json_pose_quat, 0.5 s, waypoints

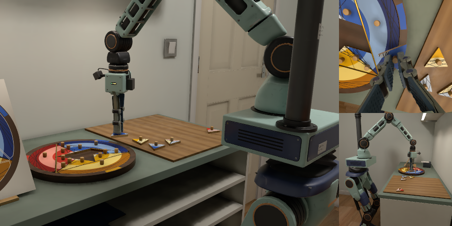R 515 159 87, 0 0 -100, 54 -84 0, 10. Base. Camera -410 918 410, 66 -72 -22, -73 -68 4
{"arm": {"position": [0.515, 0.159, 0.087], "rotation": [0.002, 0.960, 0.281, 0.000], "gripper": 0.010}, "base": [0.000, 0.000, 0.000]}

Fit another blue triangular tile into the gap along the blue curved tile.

{"arm": {"position": [0.513, 0.243, 0.066], "rotation": [0.000, 0.896, 0.444, 0.003], "gripper": 0.007}}
